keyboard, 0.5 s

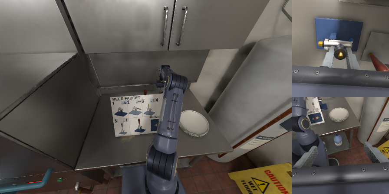R 326 282 -223, 8 56 82, 100 0 -10, 110. L 145 565 687, 0 100 0, -99 0 -11, 26. Base. Head 84 42. Camera 706, 0 67 74, 100 0 0

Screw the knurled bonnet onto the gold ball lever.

L> d3 f1 e23 x26
